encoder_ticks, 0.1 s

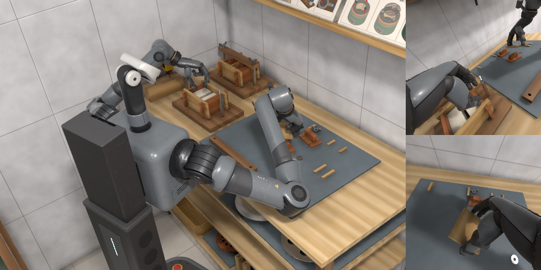R joints 28 52 -16 126 53 -101 92, 540 -203 115, -6 48 -88, 78 -53 -34, 83, tips 16 -5 123, 28 94 125, 6 95 125, -14 42 56. L joints 28 59 -3 119 88 -76 10, 546 196 191, -4 -32 -95, -78 60 -17, 26, tips 16 -25 124, 25 -67 125, 6 -67 124, -13 -42 62. Torso joints 541. Base. Camera -652 -950 1163, 57 56 -60, 63 -77 -12
2361,2643,1865,3486,2653,902,3091,83,16,-5,123,28,94,125,6,95,125,-14,42,56,2365,2724,2017,3402,3050,1180,2162,26,16,-25,124,25,-67,125,6,-67,124,-13,-42,62,541,0,0,2048

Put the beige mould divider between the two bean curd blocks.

2375,2603,1865,3511,2712,941,3097,68,17,7,125,28,88,125,6,89,125,-13,42,57,2386,2661,2046,3365,3167,1171,2084,26,16,-25,124,26,-67,125,6,-68,124,-13,-41,66,541,0,0,2048
